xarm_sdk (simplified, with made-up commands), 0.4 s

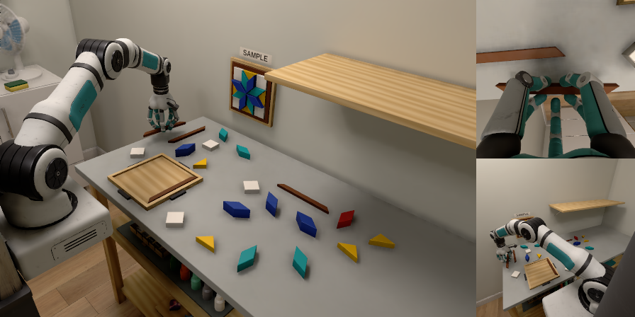R 667 370 51, 0 0 -100, -52 86 0, 31, tips 0 -26 147, 24 -8 146, 13 21 146, -12 17 145, -24 -6 146. Base. Camera -114 -735 722, 64 56 -52, 68 -73 4
arm.set_servo_cartesian([667.1, 370.1, 50.6, -180.0, 0.0, -148.8])
arm.set_gripper_position(168)
arm.move_thumb(0.0, -25.6, 146.6)
arm.move_index(24.0, -8.4, 146.3)
arm.move_middle(12.9, 20.6, 145.6)
arm.move_ring(-12.4, 16.8, 145.0)
arm.move_little(-24.3, -6.2, 146.3)
base.move(0.0, 0.0, 0.0)

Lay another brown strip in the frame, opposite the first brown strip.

arm.set_servo_cartesian([646.7, 355.7, 60.1, -179.9, 0.0, -166.0])
arm.set_gripper_position(87)
arm.move_thumb(0.0, -21.9, 145.0)
arm.move_index(20.0, -5.4, 144.3)
arm.move_middle(14.2, 17.1, 145.2)
arm.move_ring(-12.3, 16.7, 144.5)
arm.move_little(-20.3, -9.2, 145.3)
base.move(-0.1, 0.0, 0.0)
